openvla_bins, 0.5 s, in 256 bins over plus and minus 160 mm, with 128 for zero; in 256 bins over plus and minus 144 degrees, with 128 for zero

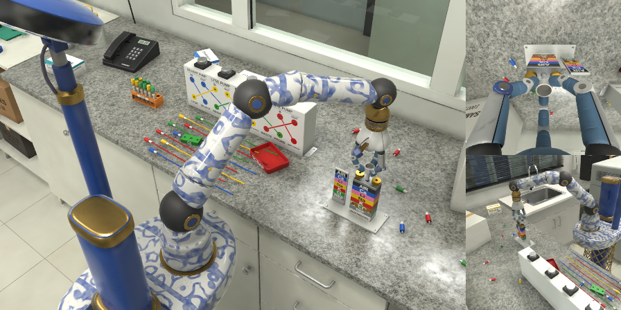R 385 37 1410, 6 77 64, -34 -59 73, 22, tips 0 -17 146, 17 9 146, -18 11 146. Base. Camera 2036, -5 -77 -64

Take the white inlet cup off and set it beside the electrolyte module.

120 99 119 128 135 134 12 128 127 129 129 129 129 127 128 129 128 128 128
